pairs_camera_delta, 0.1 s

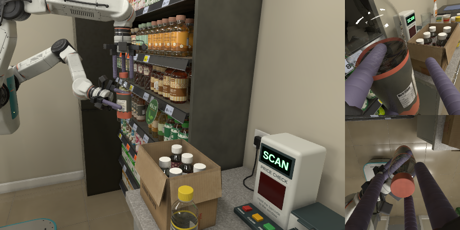R -203 -163 1008, -4 96 27, 94 13 -33, 58. L -195 -42 1022, 88 31 -35, -43 23 -87, 74. Camera 523, 3 -96 -27

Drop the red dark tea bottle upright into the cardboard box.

R: position x=+0 y=+4 z=+1 rotation rx=+0.0 ry=+0.1 rz=-0.4 grip=-40 | L: position x=+0 y=+0 z=+0 grip=-8
